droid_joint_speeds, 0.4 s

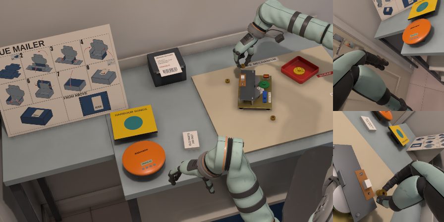R joints 13 55 5 75 109 -88 -33, 442 -492 96, 1 0 -100, 73 69 0, 4, tips 13 28 104, 14 50 105, 6 38 53. L joints 18 -6 -19 131 43 -146 73, 391 103 194, 0 0 -100, -100 0 0, 81, tips 13 10 103, 18 -89 104, 3 -89 105. Torso joints 329. Base. Camera 83 775 1222, 33 -62 -71, -92 -39 -8

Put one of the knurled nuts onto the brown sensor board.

[-0.02, -0.05, -0.12, 0.21, 0.19, -0.22, -0.21, 1.00, 0.000, 0.000, 0.000, 0.000, 0.000, 0.000, 0.000, 0.000, 0.000, 0.00, 0.00, 0.00, 0.00, 0.00, 0.00, 0.00, 0.00, 0.000, 0.000, 0.000, 0.000, 0.000, 0.000, 0.000, 0.000, 0.000, 0.000, 0.000, 0.000, 0.000]
